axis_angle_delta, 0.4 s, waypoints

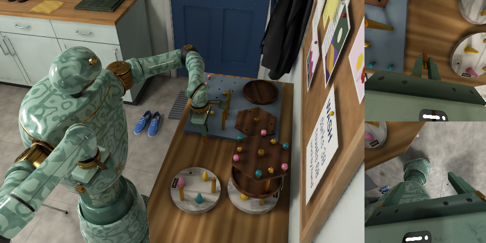R 274 -200 245, 0 0 -100, 0 -100 0, 110. L 453 232 120, 14 2 -99, 10 -99 -1, 14. Base. Camera 744 -541 1016, -32 63 -71, 91 41 -5

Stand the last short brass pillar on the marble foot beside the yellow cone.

right position: 0.0 0.0 0.0
left position: 0.0 -10.3 -0.6; rotation: -0.04 0.02 -1.00 5.0; gripper: 0.0
base: 0.0 0.0 0.0
